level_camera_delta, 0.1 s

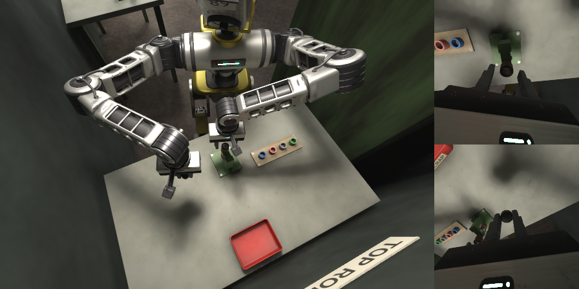R -98 599 178, 0 100 0, -100 0 -7, 24. L 31 653 303, 0 100 0, -100 0 -8, 50. Base. Camera 793, 0 91 42, 100 0 0

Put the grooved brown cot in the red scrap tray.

R500500500500500500476 L500516500 B500500500
